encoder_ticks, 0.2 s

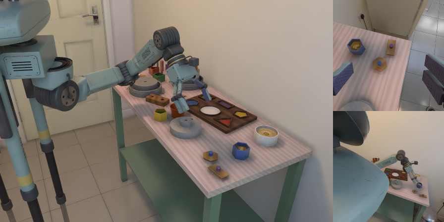R joints -54 80 55 121 87 87 -10, 690 -111 206, 34 -53 -78, -83 -56 2, 108. Torso joints 610. Base. Camera 471 -943 650, 12 87 -48, 99 -14 0
1439,2953,2669,3422,3033,3040,1938,108,610,0,0,2048

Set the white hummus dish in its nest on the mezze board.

1468,2987,2707,3359,3107,3034,1870,108,610,0,0,2048
